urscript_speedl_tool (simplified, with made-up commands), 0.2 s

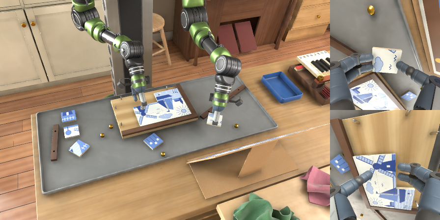R -69 880 841, 5 99 -14, -33 15 93, 50, tips 0 -34 131, 12 33 132, -12 33 132. L 244 873 764, 0 100 1, -25 1 -97, 45, tips 0 31 129, 12 -31 131, -12 -31 131. Base. Camera 1704, 3 73 68, 100 -4 0

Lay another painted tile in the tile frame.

right: speedl(in_tool([0.011, 0.000, -0.001, 0.00, 0.01, 0.04]), a=5)
right: rq_move(155)
right: set_thumb([0.000, 0.000, 0.000])
right: set_index([0.000, 0.000, 0.000])
right: set_middle([0.000, 0.000, 0.000])
left: speedl(in_tool([-0.003, -0.001, 0.000, 0.00, 0.02, 0.07]), a=5)
left: rq_move(194)
left: set_thumb([0.000, 0.000, 0.000])
left: set_index([0.000, 0.000, 0.000])
left: set_middle([0.000, 0.000, 0.000])
set_base([0.000, 0.000, 0.00])
